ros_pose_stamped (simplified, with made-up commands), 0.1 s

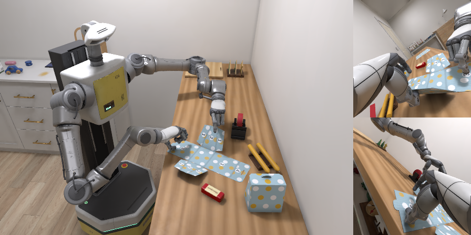R 510 11 847, 26 42 -87, 45 74 50, 36, tips 13 15 127, 16 88 129, 7 47 80, -11 44 71. L 652 89 921, 21 -45 -87, -37 79 -50, 38, tips 13 -14 128, 16 -88 129, 7 -47 80, -11 -44 72. Base. Camera 994 -846 1643, -42 72 -55, 87 50 -1
right_pose: {position: {x: 0.5096, y: 0.0107, z: 0.8470}, orientation: {x: 0.258, y: 0.931, z: 0.248, w: 0.071}}
right_gripper: {position: 0.0360}
right_thumb: {thumb_x: 0.0135, thumb_y: 0.0155, thumb_z: 0.1272}
right_index: {index_x: 0.0159, index_y: 0.0885, index_z: 0.1290}
right_middle: {middle_x: 0.0067, middle_y: 0.0468, middle_z: 0.0801}
right_ring: {ring_x: -0.0107, ring_y: 0.0435, ring_z: 0.0714}
left_pose: {position: {x: 0.6520, y: 0.0892, z: 0.9215}, orientation: {x: -0.209, y: 0.944, z: -0.251, w: 0.054}}
left_gripper: {position: 0.0379}
left_thumb: {thumb_x: 0.0131, thumb_y: -0.0136, thumb_z: 0.1281}
left_index: {index_x: 0.0163, index_y: -0.0883, index_z: 0.1288}
left_middle: {middle_x: 0.0067, middle_y: -0.0471, middle_z: 0.0799}
left_ring: {ring_x: -0.0108, ring_y: -0.0435, ring_z: 0.0715}
base: {forward: 0.0000, left: 0.0000, turn_left: 0.000}

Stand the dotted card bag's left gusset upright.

right_pose: {position: {x: 0.5098, y: 0.0113, z: 0.8443}, orientation: {x: 0.259, y: 0.931, z: 0.249, w: 0.070}}
right_gripper: {position: 0.0398}
right_thumb: {thumb_x: 0.0124, thumb_y: 0.0122, thumb_z: 0.1281}
right_middle: {middle_x: 0.0067, middle_y: 0.0468, middle_z: 0.0802}
right_ring: {ring_x: -0.0107, ring_y: 0.0435, ring_z: 0.0711}
left_pose: {position: {x: 0.6500, y: 0.0536, z: 0.9375}, orientation: {x: -0.209, y: 0.943, z: -0.252, w: 0.055}}
left_thumb: {thumb_x: 0.0133, thumb_y: -0.0142, thumb_z: 0.1281}
left_index: {index_x: 0.0163, index_y: -0.0885, index_z: 0.1288}
left_middle: {middle_x: 0.0067, middle_y: -0.0471, middle_z: 0.0800}
left_ring: {ring_x: -0.0107, ring_y: -0.0435, ring_z: 0.0716}
base: {forward: 0.0000, left: 0.0001, turn_left: 0.000}
